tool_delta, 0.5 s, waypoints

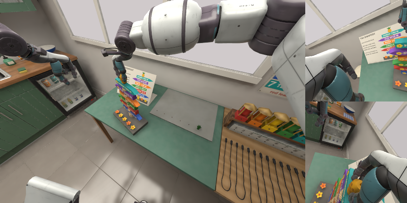R -180 331 533, -1 100 -1, -54 1 84, 33, tips 22 31 153, 34 83 155, 9 87 154. L -456 315 488, 0 100 0, -5 0 -100, 26, tips 22 -26 153, 22 -90 155, 9 -55 93. Base. Head 12 46. Camera 751, 0 71 70, 100 0 0

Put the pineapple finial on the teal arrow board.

R497501499499500607485t502511497i499493498m500493498 L501499498500500500499t500500500i500500500m500500500 B500500500 E500500
